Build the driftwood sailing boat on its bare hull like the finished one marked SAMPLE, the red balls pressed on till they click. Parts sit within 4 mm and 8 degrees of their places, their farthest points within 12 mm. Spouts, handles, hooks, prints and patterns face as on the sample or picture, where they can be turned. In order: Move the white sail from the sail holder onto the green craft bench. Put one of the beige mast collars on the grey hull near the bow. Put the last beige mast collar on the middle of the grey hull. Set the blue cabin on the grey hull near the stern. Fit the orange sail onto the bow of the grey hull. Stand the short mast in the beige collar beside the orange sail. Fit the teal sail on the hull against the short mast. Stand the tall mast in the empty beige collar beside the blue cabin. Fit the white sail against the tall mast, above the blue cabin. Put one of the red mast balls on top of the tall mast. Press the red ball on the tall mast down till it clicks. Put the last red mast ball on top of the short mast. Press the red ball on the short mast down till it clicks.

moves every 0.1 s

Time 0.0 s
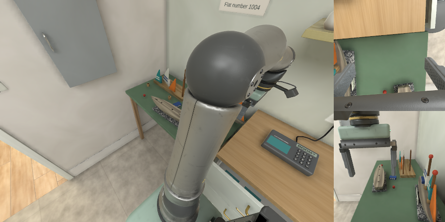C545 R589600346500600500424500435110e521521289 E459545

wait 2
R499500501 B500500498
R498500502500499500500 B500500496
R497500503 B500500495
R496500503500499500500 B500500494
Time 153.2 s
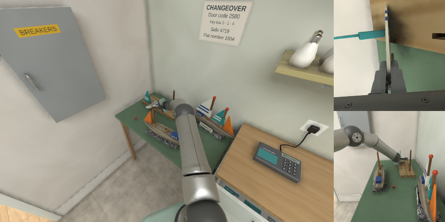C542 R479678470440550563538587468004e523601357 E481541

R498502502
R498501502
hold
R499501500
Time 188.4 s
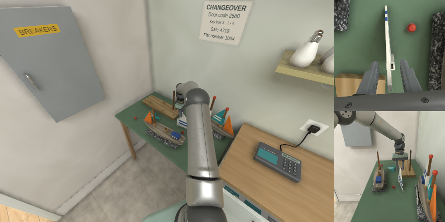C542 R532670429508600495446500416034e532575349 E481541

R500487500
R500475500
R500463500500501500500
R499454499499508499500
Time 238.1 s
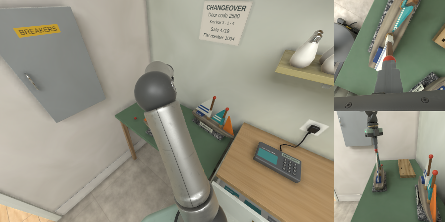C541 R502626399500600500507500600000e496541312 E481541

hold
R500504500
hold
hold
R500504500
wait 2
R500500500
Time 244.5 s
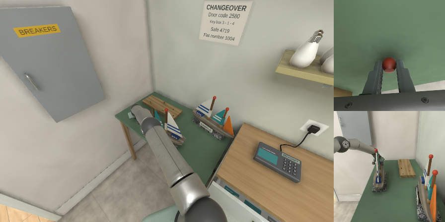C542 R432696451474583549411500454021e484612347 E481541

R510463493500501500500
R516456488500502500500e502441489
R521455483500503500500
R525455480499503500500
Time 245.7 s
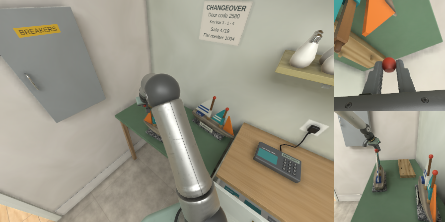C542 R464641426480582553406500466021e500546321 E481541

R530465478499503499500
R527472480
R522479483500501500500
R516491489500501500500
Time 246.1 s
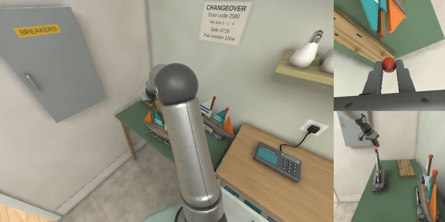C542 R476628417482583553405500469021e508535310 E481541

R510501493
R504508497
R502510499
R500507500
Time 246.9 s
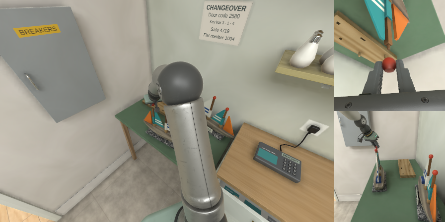C542 R479631415483583553405500469021e509535309 E481541

R499510501
R499511501
R500509500
R500505499
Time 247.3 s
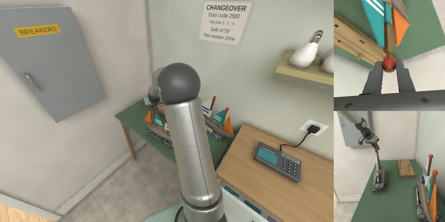C542 R479635415483583553405500469021e509536311 E481541

hold
hold
hold
R501502501
R501505501
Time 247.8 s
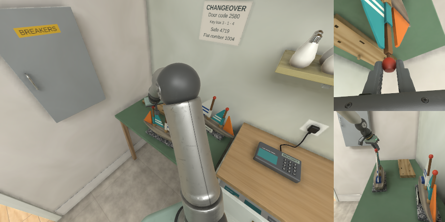C542 R479636415483583553405500469021e509536312 E481541

R501506501
R501506500
hold
hold
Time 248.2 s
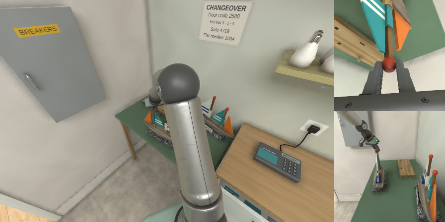C542 R479638415483583553405500469021e509537313 E481541

hold
R499500500500501500513
hold
R500500500500500500500
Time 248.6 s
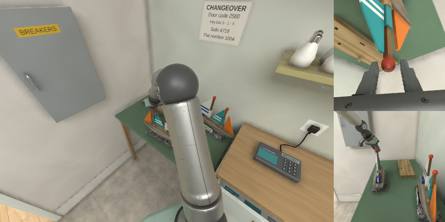C542 R479638415483583553405500470034e508537313 E481541

hold
R501497500
R500491500
R500487500
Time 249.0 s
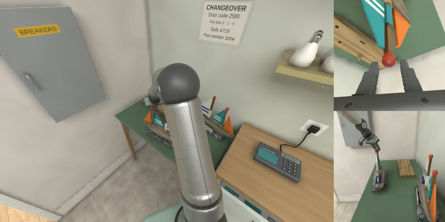C542 R479635415483583554405500470034e508537312 E481541

R500488500
R500492500
R500496500
hold
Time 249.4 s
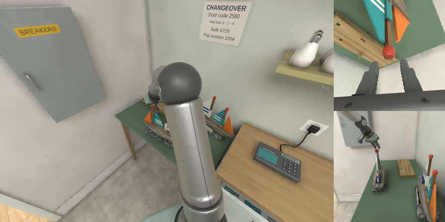C542 R479633415483583553405500470034e509536310 E481541

hold
R499501501500500500466
R499501502
R499502502
R500504500
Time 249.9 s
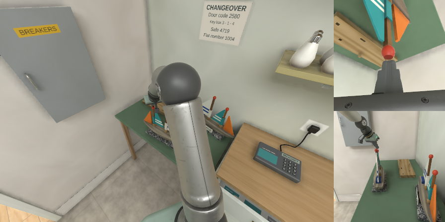C542 R479633416483583553405500470000e508536311 E481541

R500504500
R500503500
R500503500
hold
R500504500
hold
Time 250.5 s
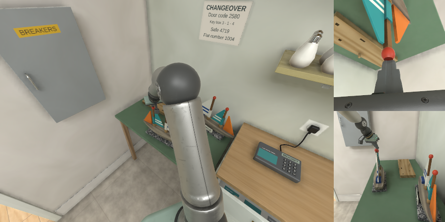C541 R479634416483582554405500470000e508536311 E481541

hold
R500505500
hold
hold
R500506500
hold
hold
R500507500
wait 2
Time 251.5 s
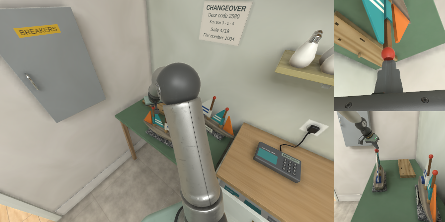C541 R479634416483582554405500470000e508536311 E481541

hold
hold
R500508499
hold
hold
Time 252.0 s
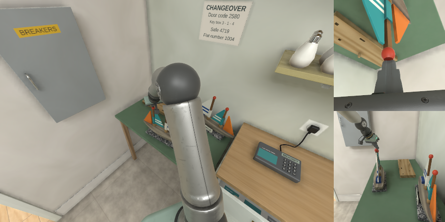C541 R479634416483582554405500470000e508536311 E481541

R501502500
R501498500
R500497500
hold
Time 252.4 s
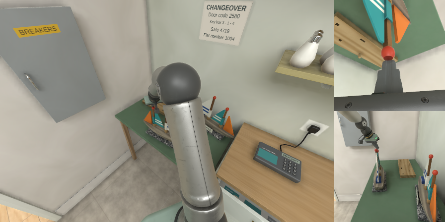C542 R479633416483583553405500470000e508536311 E481541

R500499500
hold
R500499500500500500540
R500495500500500500540
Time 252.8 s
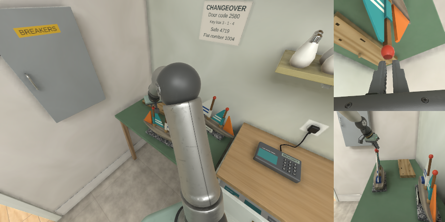C542 R479633416483583553405500470009e509536311 E481541

R500490498499501500540
R500481494498506500540
R499474488496511499540
R498472480493517498522
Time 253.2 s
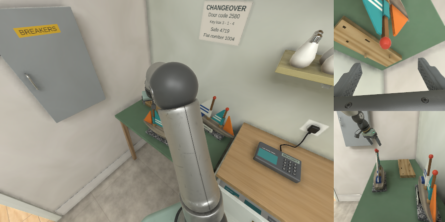C542 R479624412490585551402500481099e506534305 E481541

R499474475491523499500
R499479472490525500500
R499484472489525500500
R498489471489525501500
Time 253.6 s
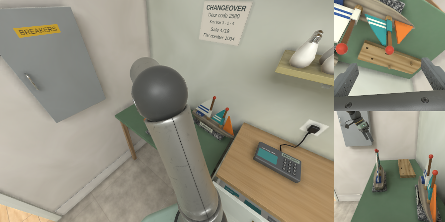C542 R478615399507592538402499519100e499532296 E481541

R496492471489525502500
R496495472490524503500
R496497475491521504500
R497498481493516503500
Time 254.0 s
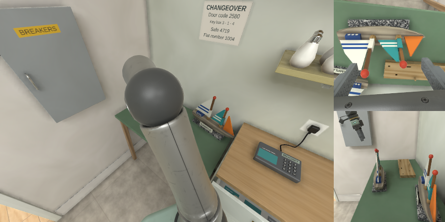C542 R476612388512597521414499551100e497531293 E481541

R498498489495510502500
R498500495
hold
R500500500500500500500
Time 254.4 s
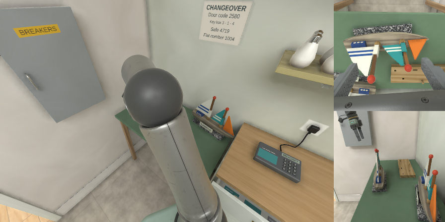C542 R476612386512598517417500556100e497531293 E481541

hold
hold
hold
hold
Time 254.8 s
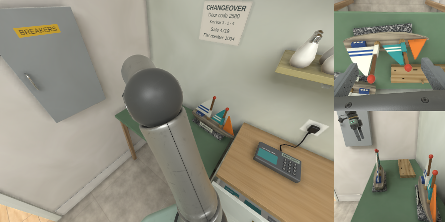C542 R476612386512598517417500556100e497531293 E481541

hold
hold
hold
hold
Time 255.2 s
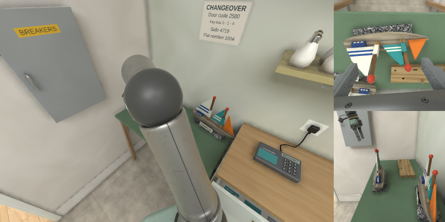C542 R476612386512598517417500556100e497531293 E481541

done
